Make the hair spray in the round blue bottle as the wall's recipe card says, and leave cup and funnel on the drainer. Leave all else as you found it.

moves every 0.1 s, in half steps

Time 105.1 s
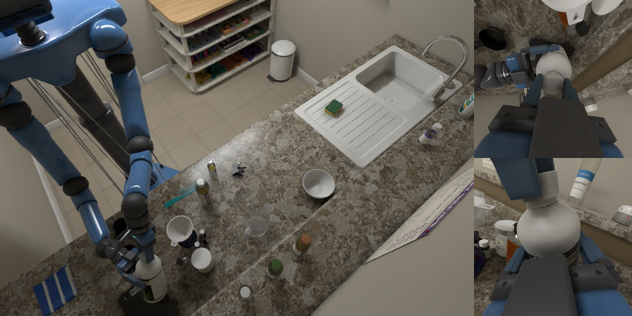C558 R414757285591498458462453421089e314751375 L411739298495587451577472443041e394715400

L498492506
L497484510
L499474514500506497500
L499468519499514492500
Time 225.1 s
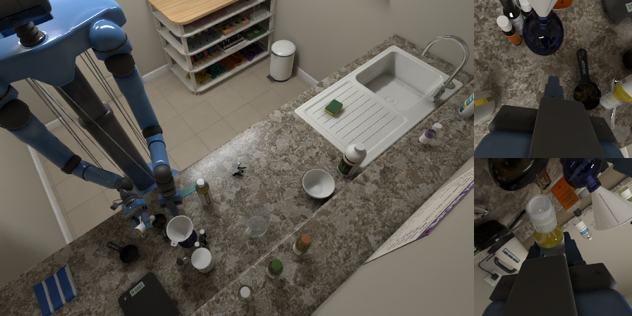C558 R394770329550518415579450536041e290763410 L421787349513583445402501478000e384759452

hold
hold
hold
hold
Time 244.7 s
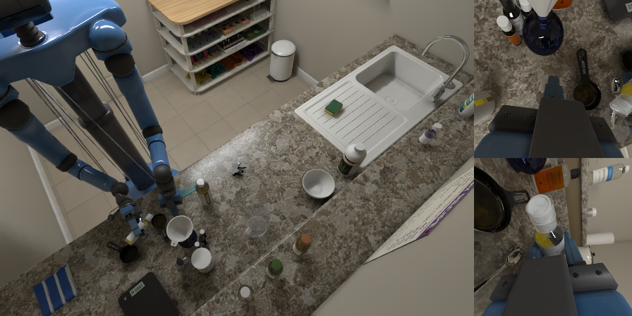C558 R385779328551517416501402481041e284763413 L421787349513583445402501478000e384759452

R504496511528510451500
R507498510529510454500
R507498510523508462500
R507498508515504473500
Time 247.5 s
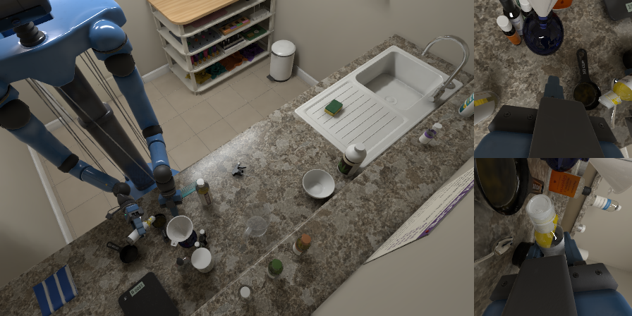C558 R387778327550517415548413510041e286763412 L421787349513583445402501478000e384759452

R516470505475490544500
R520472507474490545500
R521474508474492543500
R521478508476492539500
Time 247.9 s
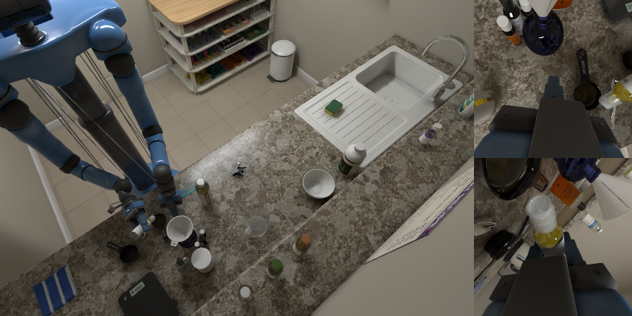C558 R392772329550518415572437529041e289763411 L421787349513583445402501478000e384759452

R520484507482492531500
R514488505487494521500
R506494502493498510500
R500498500498500503500
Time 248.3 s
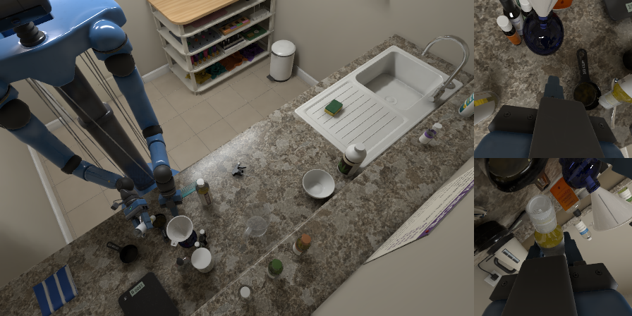C558 R394770329550517415579450536041e291763410 L421787349513583445402501478000e384759452

hold
hold
hold
hold
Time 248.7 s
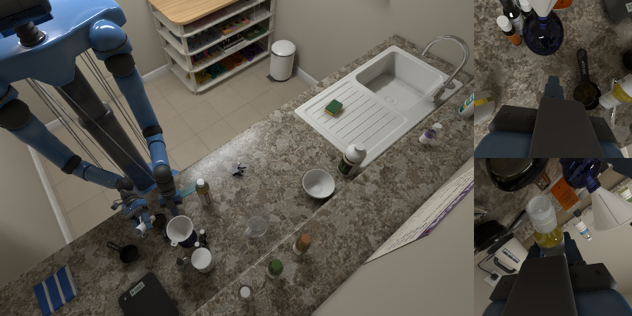C558 R394770329550518415579450536041e291763410 L421787349513583445402501478000e384759452

hold
hold
R500500500500500500507
hold
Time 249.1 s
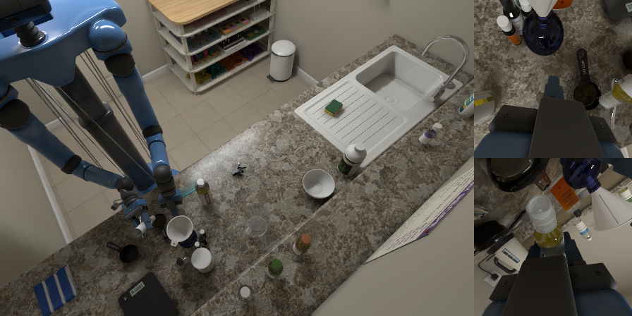C558 R394771329550518415579450536041e291763410 L421787349513583445402501478000e384759452

hold
R499498502
hold
hold
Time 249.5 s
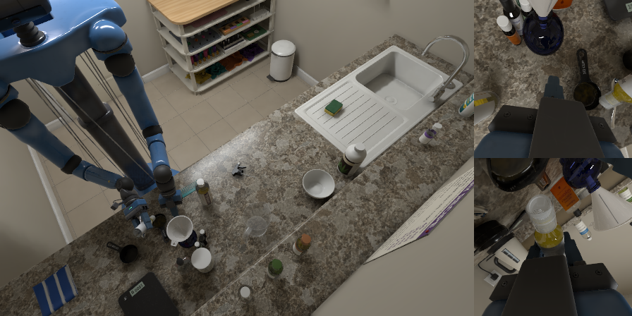C558 R394770329550518415579450536041e291763410 L421787349513583445402501478000e384759452

hold
hold
hold
hold
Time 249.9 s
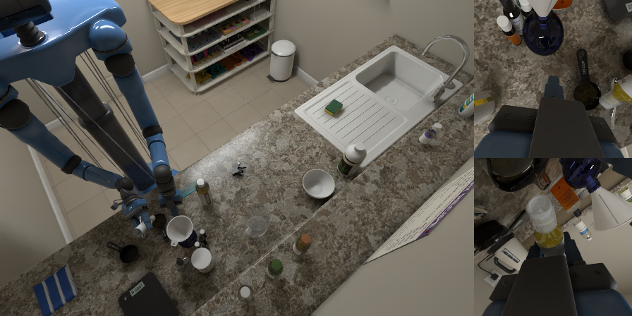C558 R394770329550518415579450536041e291763410 L421787349513583445402501478000e384759452

hold
hold
hold
R500500500500500500509
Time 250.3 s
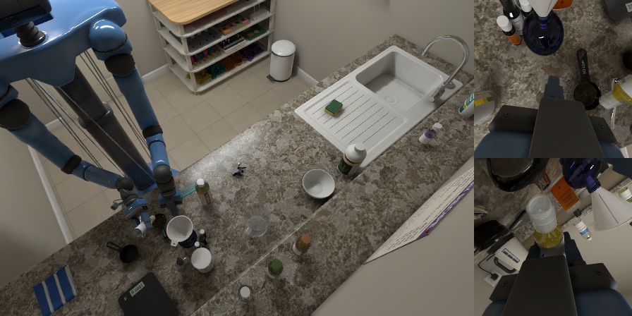C558 R394770329550518415579450536041e291763410 L421787349513583445402501478000e384759452

hold
hold
hold
hold
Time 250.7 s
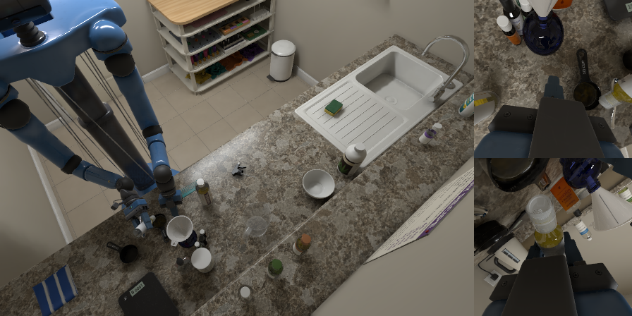C558 R394771329550518415579450536041e291763410 L421787349513583445402501478000e384759452

hold
hold
hold
hold
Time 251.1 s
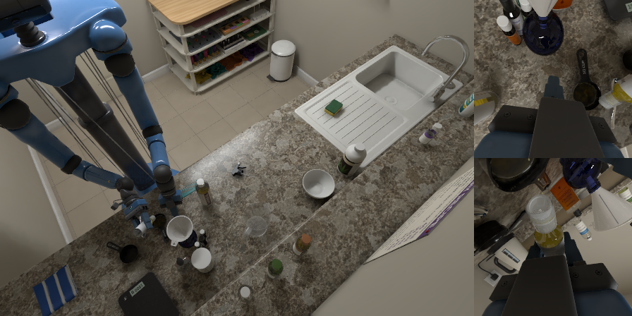C558 R394771329550518415579450536041e291763410 L421787349513583445402501478000e384759452

hold
hold
hold
hold
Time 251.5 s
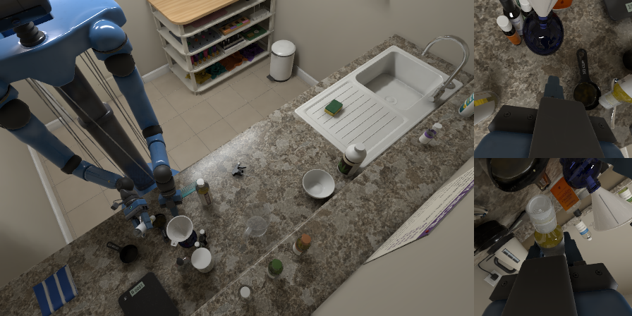C558 R394771329550518415579450536041e291763410 L421787349513583445402501478000e384759452

hold
hold
hold
hold
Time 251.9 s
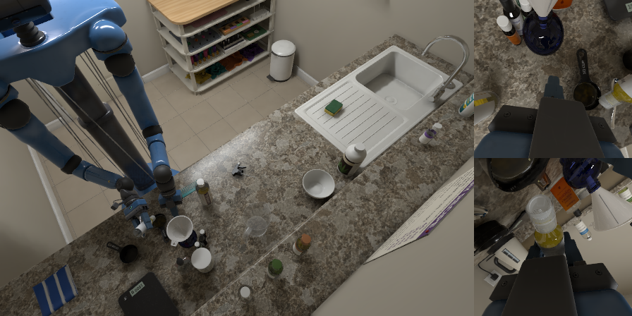C558 R394771329550518415579450536041e291763410 L421787349513583445402501478000e384759452

R494502498506502492500
R488508496513504479500
R480516493519508467500
R476522492525510456500
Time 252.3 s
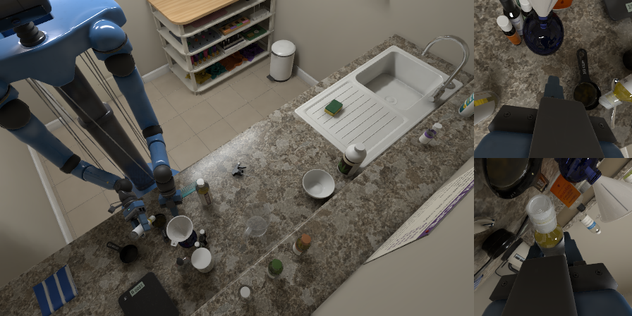C558 R391773328550518415569432526041e289763410 L421787349513583445402501478000e384759452

R475526494528510451500
R476530495530510450500
R481528496530510450500
R486524499528510451500
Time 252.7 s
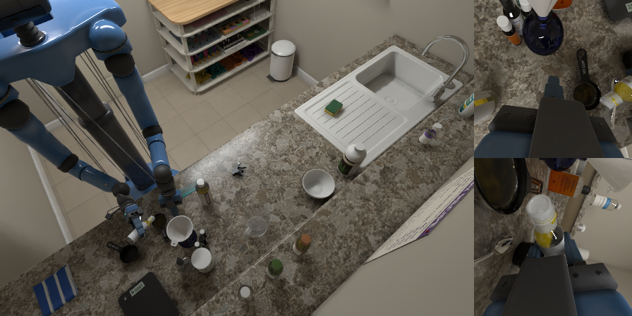C558 R386779327550517415539408504041e285763412 L421787349513583445402501478000e384759452

R489510502528510451500
R492494504530510450500
R497490508531510451500
R500494510530510453500
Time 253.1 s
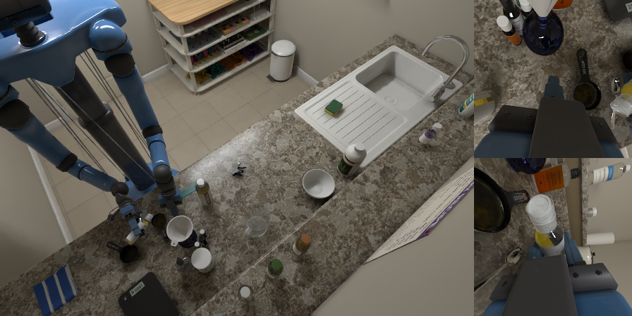C558 R385779328550518415507402483041e284763413 L421787349513583445402501478000e384759452

R504496511528512451500
R506498512527510453500
R507498510523508462500
R505498506515506473500
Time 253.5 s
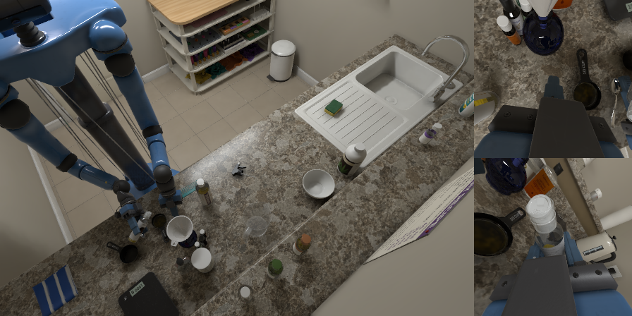C558 R386779330550518415470412464041e284763413 L421787349513583445402501478000e384759452

R505498504507502488500
hold
hold
hold
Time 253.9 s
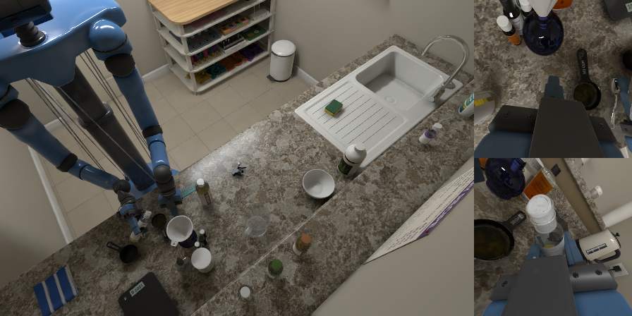C558 R387779331550518415467413462041e284763413 L421787349513583445402501478000e384759452

hold
hold
R493490502506496499500
R487480508514492498500 L498498499
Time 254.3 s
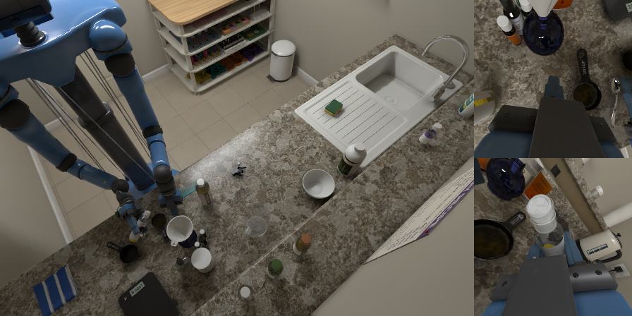C558 R386777331552520417467415459041e283763413 L421787349513583445402501478000e384759452

R479470512521488498500 L492490497501504498500
R475460514526484499500 L485480494500510497500
R480458510526480495500 L474462488499516492500
R490458497526476489500 L459442482498526486500
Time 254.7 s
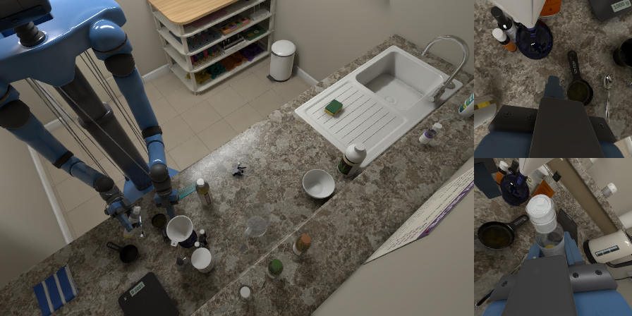C558 R381769333563533430472426439041e278762417 L416780347511582444401505488000e383759451

R505464476519476481500 L449428478497534483500
R524472453509480474500 L446422475496536482500
R535484439503484470500 L446424475496536482500
R537490433500486470500 L448428476497534483500
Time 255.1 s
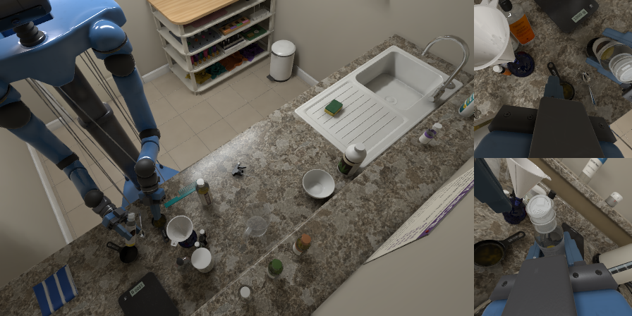C558 R386764324577525441469435431041e285763414 L406766342507579440402517511000e382757445

R535492436497490473500 L449430478497534483500
R526494452498492479500 L447424478497536483500
R516496472499496484500 L444422478499536482500
R507498488 L442422477497536480500
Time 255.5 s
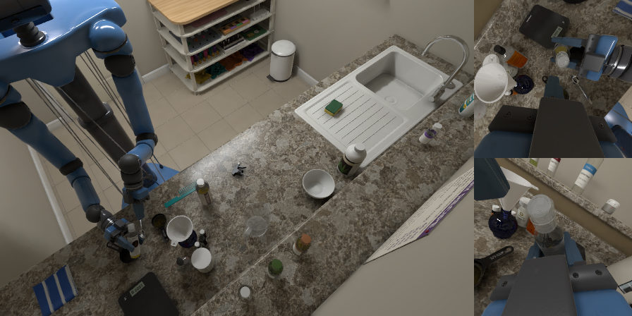C558 R392763313583511446462440430041e291763407 L393747336501578437414532539000e381753436

L448428479497532483500
L463448486498524489500
L477468491498514493500
L491486496500506497500
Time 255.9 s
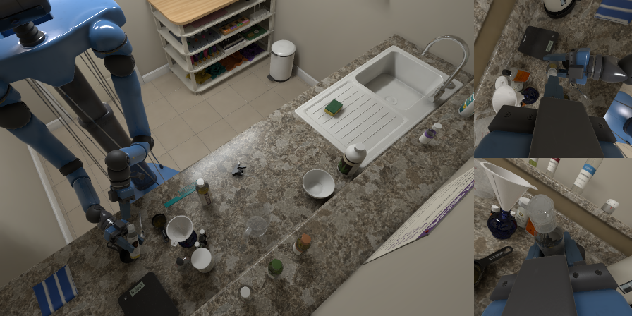C558 R391763313583511446462440430041e292763406 L385737333497577436424540551000e380748428

L498496499500502500500
hold
hold
R500500500500500500504 L503506500
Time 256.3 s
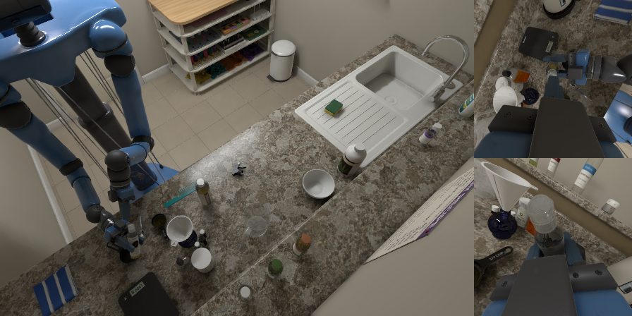C558 R392763313583511446462440430041e292763406 L385737333497577436424540551000e380748427

L505514496
L510522493
L513528489498500499500
L508526489
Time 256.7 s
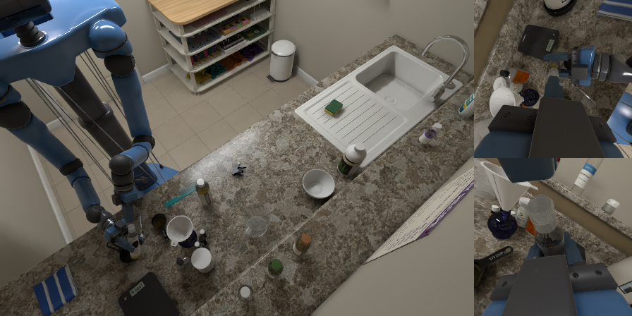C558 R392763313583511446462440430041e292763406 L387743331497577436424540551000e380749429

L503518490
R499498502 L500508493
hold
hold
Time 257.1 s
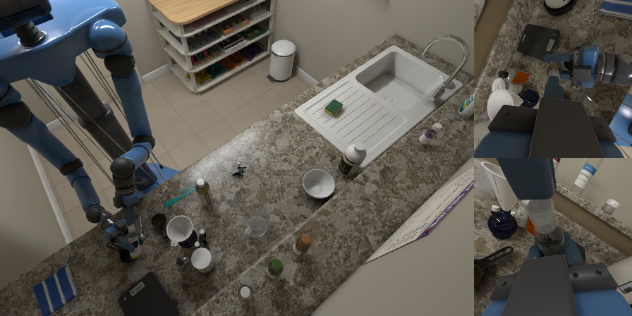C558 R392763313583511446462440430041e292763406 L388744330497576436424540551000e380749429

hold
L500500500
L500502500
L500504497
